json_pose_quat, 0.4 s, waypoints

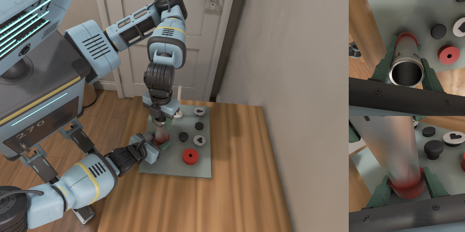R 412 256 30, -3 91 -42, 100 3 0, 58. L 412 258 128, 1 -1 -100, 99 17 1, 47. Base. Camera 727 -85 733, -38 51 -77, 77 64 4
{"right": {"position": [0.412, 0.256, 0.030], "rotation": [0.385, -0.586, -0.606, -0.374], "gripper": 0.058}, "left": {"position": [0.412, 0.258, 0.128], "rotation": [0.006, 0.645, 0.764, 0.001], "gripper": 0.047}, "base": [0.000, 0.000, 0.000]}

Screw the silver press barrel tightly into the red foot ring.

{"right": {"position": [0.412, 0.255, 0.030], "rotation": [0.385, -0.589, -0.606, -0.371], "gripper": 0.045}, "left": {"rotation": [0.003, 0.908, 0.420, 0.005], "gripper": 0.042}}
